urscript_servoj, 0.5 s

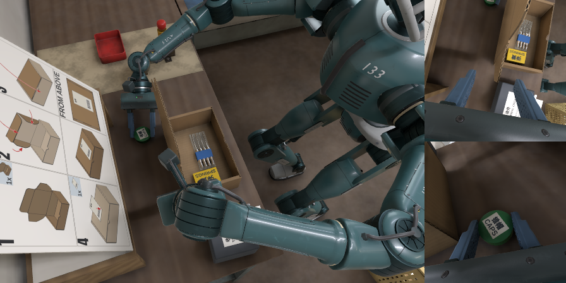R joints 73 33 -88 52 -35 52 -85, 634 -133 766, 23 82 -52, 96 -27 0, 50. L joints 104 33 -91 61 -59 89 -60, 580 166 980, -1 -45 -89, -100 0 1, 60. Torso joints 262. Base. Camera 622 376 1591, -19 -44 -88, -94 33 4
servoj([1.2659, 0.5793, -1.5445, 0.9078, -0.6098, 0.9155, -1.4854]) # right
rq_move(139) # right
servoj([1.8177, 0.5772, -1.5903, 1.0577, -1.0296, 1.5450, -1.0446]) # left
rq_move(115) # left
set_torso([0.262])
set_base([0.000, 0.000, 0.0000])

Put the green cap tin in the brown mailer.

servoj([1.6771, 0.9989, -2.0072, 1.6561, -1.0142, 0.4717, -0.6857]) # right
rq_move(161) # right
servoj([1.8154, 0.5791, -1.5907, 1.0608, -1.0303, 1.5422, -1.0448]) # left
set_torso([0.264])
set_base([0.000, 0.000, -0.0001])
